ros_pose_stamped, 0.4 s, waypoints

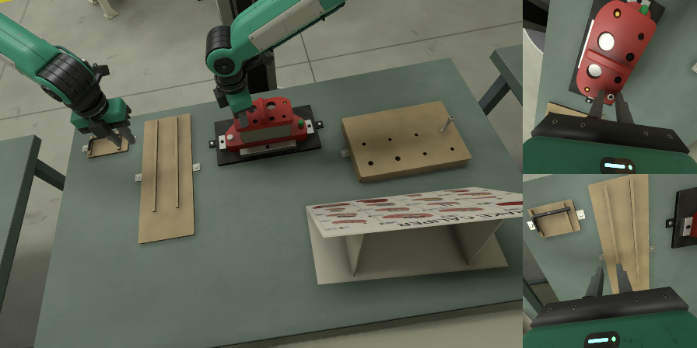R 410 -418 954, 0 0 -100, 13 99 0, 24. L 431 -120 934, 1 -1 -100, 99 12 1, 22. Base. Camera 919 -127 1541, -46 2 -89, 25 96 -11
right_pose: {position: {x: 0.4097, y: -0.4183, z: 0.9536}, orientation: {x: 0.064, y: 0.998, z: 0.000, w: 0.001}}
right_gripper: {position: 0.0237}
left_pose: {position: {x: 0.4309, y: -0.1198, z: 0.9344}, orientation: {x: 0.663, y: 0.749, z: 0.000, w: 0.007}}
left_gripper: {position: 0.0216}
base: {forward: 0.0000, left: 0.0000, turn_left: 0.000}

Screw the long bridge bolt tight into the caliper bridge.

right_pose: {position: {x: 0.4098, y: -0.4184, z: 0.9535}, orientation: {x: 0.064, y: 0.998, z: 0.000, w: 0.001}}
left_pose: {position: {x: 0.4310, y: -0.1198, z: 0.9346}, orientation: {x: 0.403, y: 0.915, z: -0.001, w: 0.008}}
base: {forward: 0.0002, left: 0.0000, turn_left: 0.000}
